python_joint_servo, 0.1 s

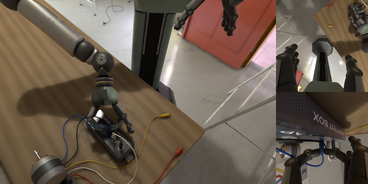R joints 67 65 -106 124 13 -54 -8, 594 -243 64, 86 6 -50, -8 100 -2, 6, tips 0 -13 129, 23 78 145, 0 11 130, -23 79 145. L joints 145 18 -108 112 -71 48 -86, 409 43 346, 0 0 -100, 0 -100 0, 126, tips 0 76 145, 23 -74 147, 0 -74 147, -23 -74 147. Torso joints 686. Base. Camera 878 -200 634, -61 10 -78, 7 100 7
right.servo_j([1.175, 1.143, -1.852, 2.160, 0.234, -0.948, -0.138])
right.gripper.move(0.006)
right.move_thumb(0.000, -0.013, 0.129)
right.move_index(0.023, 0.078, 0.145)
right.move_middle(0.000, 0.011, 0.130)
right.move_ring(-0.023, 0.079, 0.145)
left.servo_j([2.523, 0.322, -1.878, 1.953, -1.232, 0.838, -1.505])
left.gripper.move(0.126)
left.move_thumb(0.000, 0.076, 0.145)
left.move_index(0.023, -0.074, 0.147)
left.move_middle(0.000, -0.074, 0.147)
left.move_ring(-0.023, -0.074, 0.147)
torso.move(0.686)
base.move(0.000, 0.000, 0.000)

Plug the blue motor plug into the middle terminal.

right.servo_j([1.175, 1.142, -1.852, 2.159, 0.233, -0.948, -0.137])
right.gripper.move(0.000)
right.move_thumb(0.000, -0.005, 0.123)
right.move_index(0.023, 0.087, 0.141)
right.move_middle(0.000, -0.004, 0.120)
right.move_ring(-0.023, 0.088, 0.140)
